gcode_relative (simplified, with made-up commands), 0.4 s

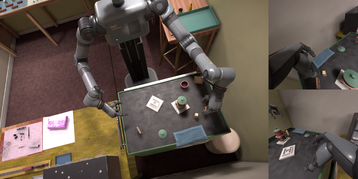R 510 -184 115, -12 69 -71, 98 18 1, 55, tips 17 -2 124, 28 94 125, 6 44 75, -13 40 67. L 677 285 217, -9 -25 -96, -96 27 2, 29, tips 17 -15 124, 26 -77 125, 6 -44 75, -13 -41 67. Base. Camera 872 -15 1167, -41 -5 -91, 25 95 -17

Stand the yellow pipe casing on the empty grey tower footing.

T2 G91 G1 X5.3 Y-6.7 Z-85.2 A3.7 B1.4 C-4.4 S29.2
